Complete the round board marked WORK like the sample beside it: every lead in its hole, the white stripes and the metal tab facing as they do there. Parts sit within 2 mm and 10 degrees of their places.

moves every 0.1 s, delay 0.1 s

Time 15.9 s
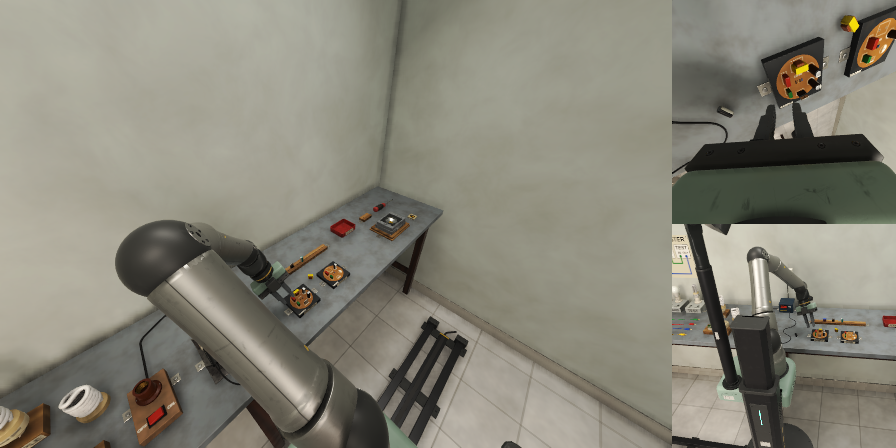C535 R456663369552585493566466567023e440554307

R481503476474485485500
R481504478473487485500e477533509
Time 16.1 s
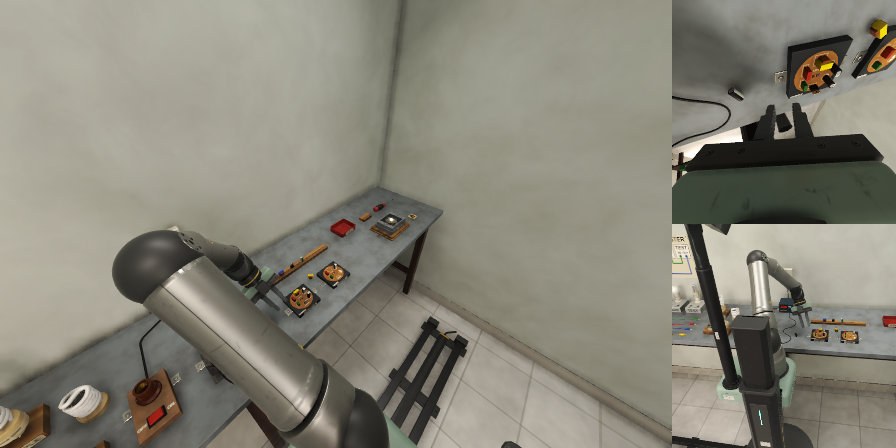C535 R452663364563576484553473581023e435560310

R483505480475489486500
R487506483479492488500
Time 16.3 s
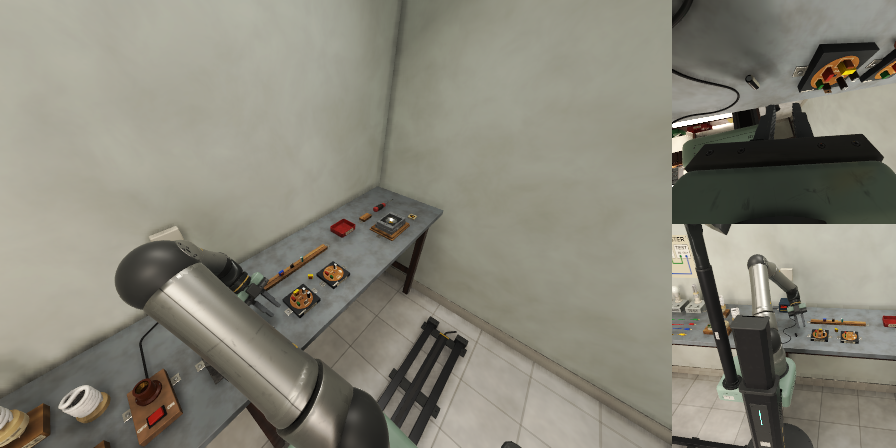C535 R447664359573565476542485590023e431568311

R492509488485495491500
R495512493491497495500
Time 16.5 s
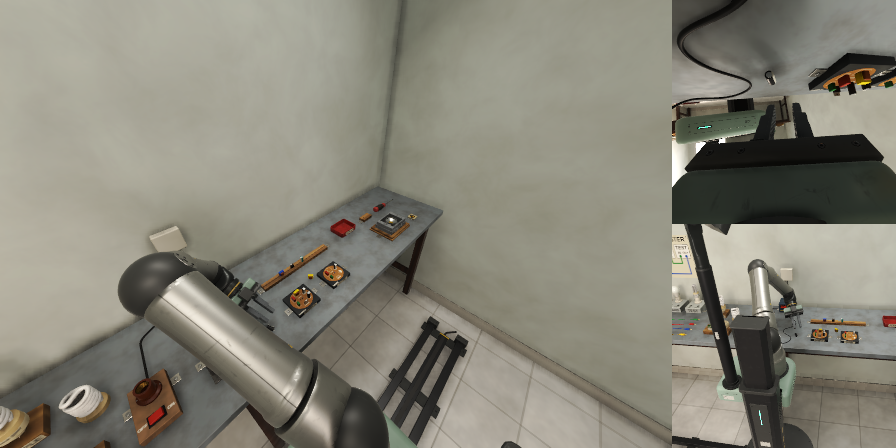C535 R445666356579554472536495593023e428574313

R497508497496499498500
hold
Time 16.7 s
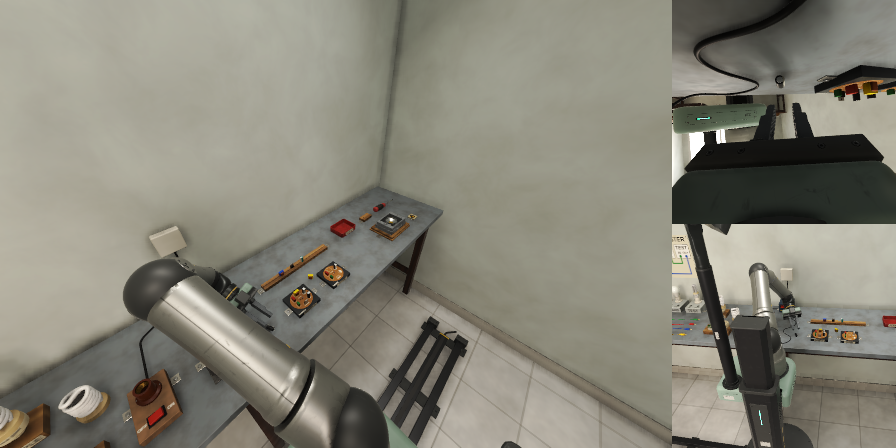C535 R444669354581550470534500594023e427576314

hold
R500500500500500500500
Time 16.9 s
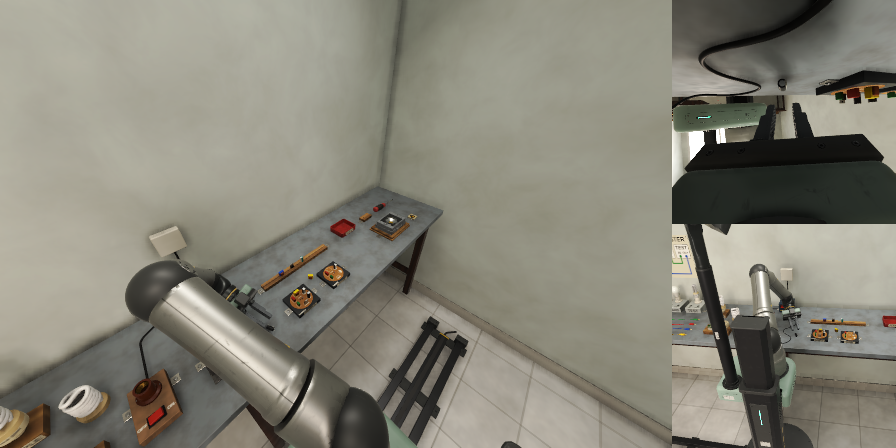C535 R444669354581550470535500594023e427576314

R500501500
R500507500500501500500
R500513500501502500500
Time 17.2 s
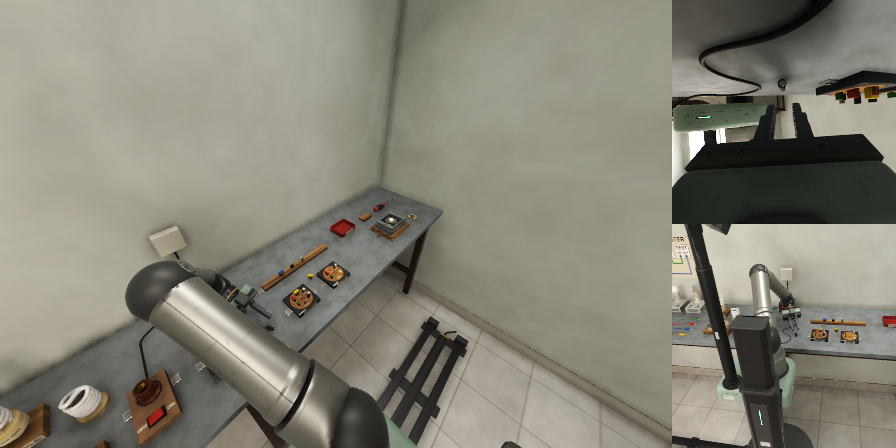C535 R444669354581550470535500594023e426577315

R500515501501502500500
R501514500
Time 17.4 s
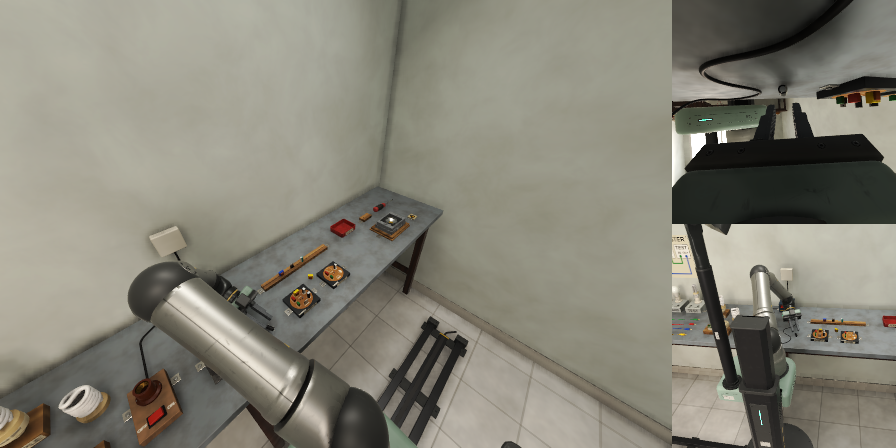C535 R444672354581550469536499593023e426580316

R500511500
R500507500
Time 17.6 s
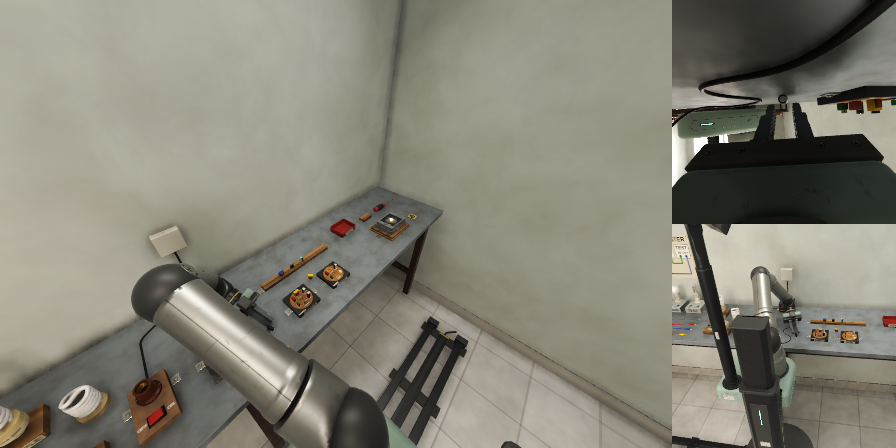C535 R444675354581550469537499593023e425582316

R500504500
R500501500
